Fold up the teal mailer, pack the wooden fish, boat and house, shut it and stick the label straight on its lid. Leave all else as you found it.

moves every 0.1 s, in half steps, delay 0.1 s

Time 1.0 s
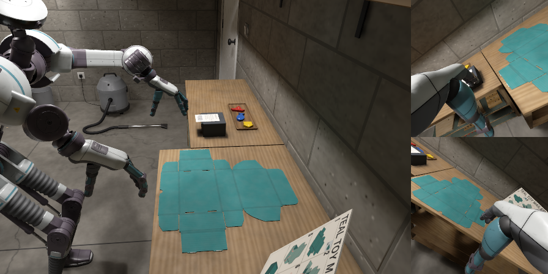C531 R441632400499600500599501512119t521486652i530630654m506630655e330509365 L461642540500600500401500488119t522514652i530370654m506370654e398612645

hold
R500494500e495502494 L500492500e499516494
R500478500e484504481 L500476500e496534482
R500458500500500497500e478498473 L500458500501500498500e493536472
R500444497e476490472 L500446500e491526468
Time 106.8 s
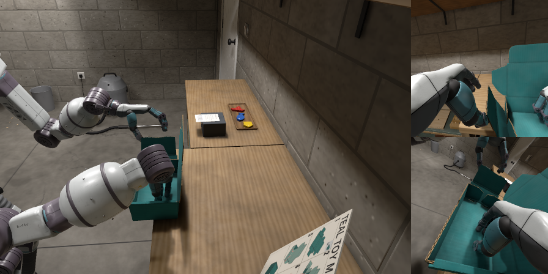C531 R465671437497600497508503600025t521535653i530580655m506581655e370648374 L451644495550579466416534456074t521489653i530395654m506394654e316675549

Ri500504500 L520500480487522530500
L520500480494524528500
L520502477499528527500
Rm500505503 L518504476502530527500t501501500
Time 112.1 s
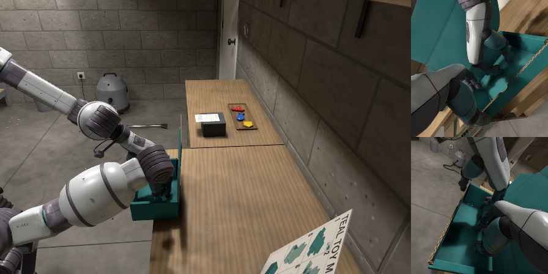C531 R465671437497600497508503600026t521535653i530581655m506582655e370648374 L449662463494593536400494499075t521490654i530395655m506394655e368645538

L494522495506490495500
L487520498498502489500
Rm500507503 L483514502491516488500t501500500e475516543
L483510512489528494500t500503500m500501500e473512565
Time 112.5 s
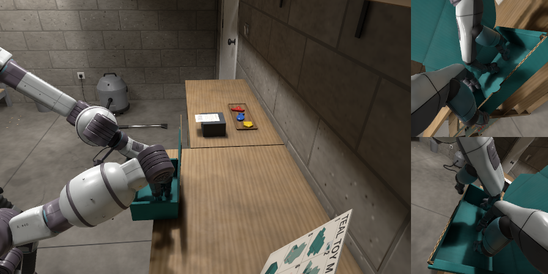C531 R465671437497600497508503600026t521535653i530581655m506581655e370648374 L447665462499593538400499500072t522486653i530395655m506392655e367646538

L486506519490534500500m500502500e472506569
Ri500507502m499506503 L490504523490536503500
L493502522489538504500m499503500
L496504522491538506500m499503499e467508557
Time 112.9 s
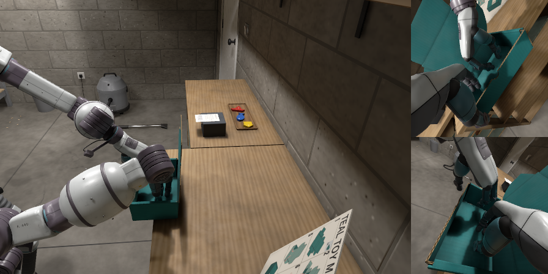C531 R465671438497600497508503600026t521535653i530581655m506581655e370648374 L445665464508595532403500523075t522489653i530395655m507393655e363647548

Ri500507501 L500504523491538506500m499503499e470506553
L505506524491538506500m499503499
L509504524491538506500
L512504524494538505500m499502500
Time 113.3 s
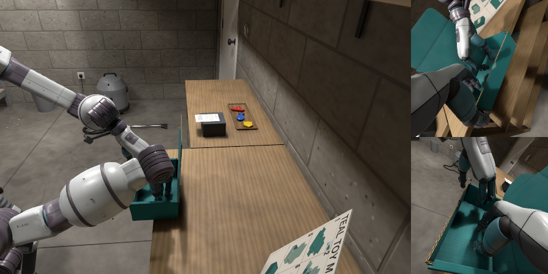C531 R465671438497600497508503600025t521535653i530581655m506581655e370648374 L445665469513597522415500552074t522489653i530395655m506395654e356646563

L515504524494538505500
L516504522495538506500
Rm500507503 L514504521495540506500
L516504519496540505500
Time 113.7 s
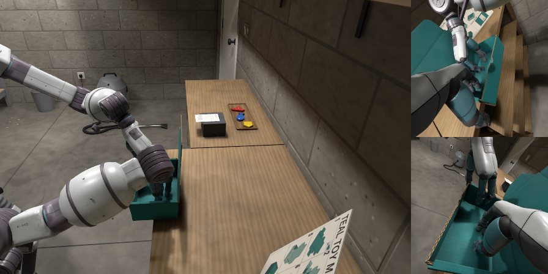C531 R465671438498600497508503600025t521535653i530581655m506581655e370648374 L447665472516598515433499574074t521489653i530395655m505395654e356641572

L517504520498538503500m500500501
L518504519498538503500
L517506518499540502500
L519506514499540502500m500501500
